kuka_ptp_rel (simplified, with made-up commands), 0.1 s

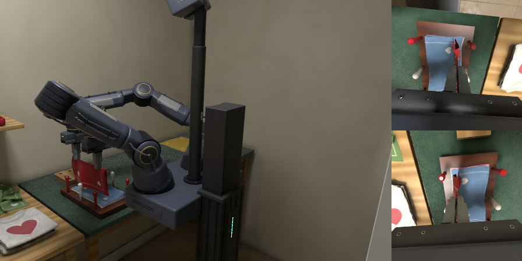R joints -35 76 33 47 -45 82 -115, 462 230 195, 0 0 -100, -1 -100 0, 2. L joints 71 35 89 133 -58 71 53, 301 232 195, 0 0 -100, 1 100 0, 2. Torso joints 573. Base. Camera -700 888 680, 58 -77 -27, -79 -61 4

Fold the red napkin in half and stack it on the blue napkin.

R: PTP_REL {A1 -0.34, A2 1.00, A3 -0.19, A4 -0.86, A5 -0.08, A6 -0.31, A7 -0.07}
R: GRIP(3.6)
L: PTP_REL {A1 0.33, A2 0.51, A3 -1.24, A4 0.26, A5 -1.33, A6 -0.68, A7 -0.27}
L: GRIP(0.0)
